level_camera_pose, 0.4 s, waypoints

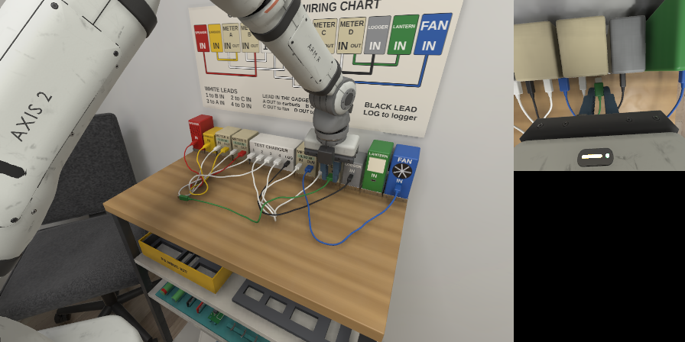R 167 349 568, 13 97 23, 87 1 -50, 16. Base. Camera 398, -2 50 87, 100 5 0
R542587392513597523587501450016 B500500500

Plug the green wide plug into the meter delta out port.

R542587392513597523587501450000
